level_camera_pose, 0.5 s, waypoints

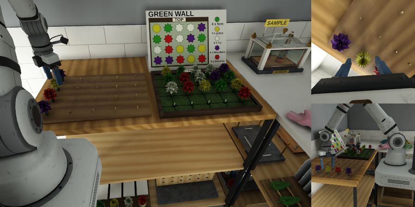R -420 432 701, 0 100 0, 79 0 -61, 68. Base. Camera 499, 1 62 78, 100 -2 0
R395608425500600500579500439068 B500500500

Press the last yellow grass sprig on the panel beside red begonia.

R395614425500600501579500439060
